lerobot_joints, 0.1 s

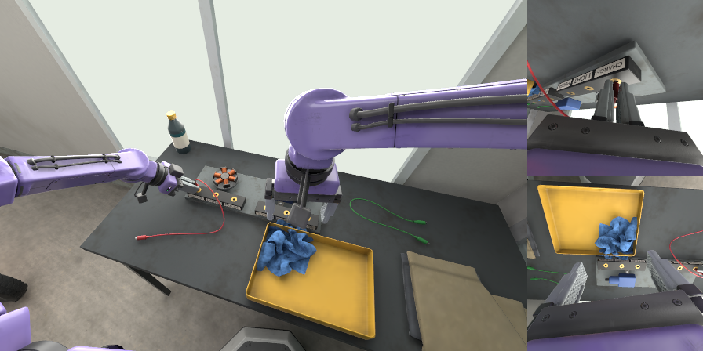R joints 151 23 58 118 -16 -82 92, 353 -45 1004, 0 0 -100, 0 100 0, 94. L joints 120 53 28 95 -20 -32 -60, 565 274 785, 32 -50 -80, 85 52 1, 11. Torso joints 660. Base. Camera 124 5 1373, 65 4 -75, 7 -100 0
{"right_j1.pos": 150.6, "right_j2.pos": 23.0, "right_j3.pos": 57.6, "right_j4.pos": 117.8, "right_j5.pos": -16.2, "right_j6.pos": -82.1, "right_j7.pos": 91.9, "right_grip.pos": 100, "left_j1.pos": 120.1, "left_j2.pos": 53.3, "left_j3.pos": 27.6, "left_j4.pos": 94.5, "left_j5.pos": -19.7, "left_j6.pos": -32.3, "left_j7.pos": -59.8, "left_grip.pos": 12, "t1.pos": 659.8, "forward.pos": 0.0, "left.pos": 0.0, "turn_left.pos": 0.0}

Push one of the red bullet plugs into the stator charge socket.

{"right_j1.pos": 150.0, "right_j2.pos": 22.6, "right_j3.pos": 57.5, "right_j4.pos": 116.9, "right_j5.pos": -16.0, "right_j6.pos": -82.5, "right_j7.pos": 91.6, "right_grip.pos": 100, "left_j1.pos": 116.4, "left_j2.pos": 52.1, "left_j3.pos": 28.9, "left_j4.pos": 92.4, "left_j5.pos": -19.1, "left_j6.pos": -31.9, "left_j7.pos": -60.9, "left_grip.pos": 0, "t1.pos": 658.7, "forward.pos": 0.0, "left.pos": 0.0, "turn_left.pos": 0.0}
